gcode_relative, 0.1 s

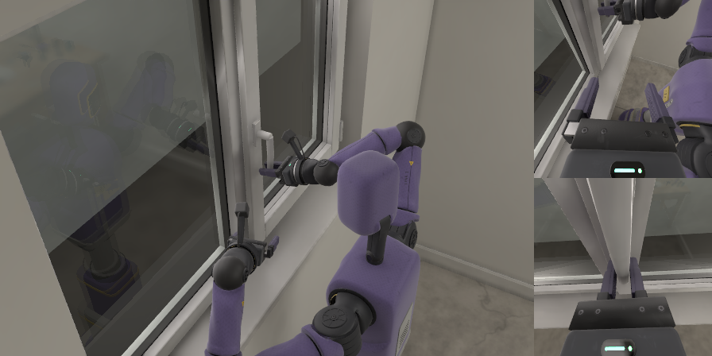R 382 -145 1415, 96 -1 -29, 1 -100 8, 18. L 250 113 1453, 22 -90 -37, -97 -23 -2, 68. Camera -239 854 2336, 41 -66 -63, -86 -51 -3

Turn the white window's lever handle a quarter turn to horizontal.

T1 G91 G1 X-0.2 Y-8.2 Z1.6 A-4.1 B0.0 C0.0 S0.0
T2 G91 G1 X0.1 Y-1.1 Z-0.1
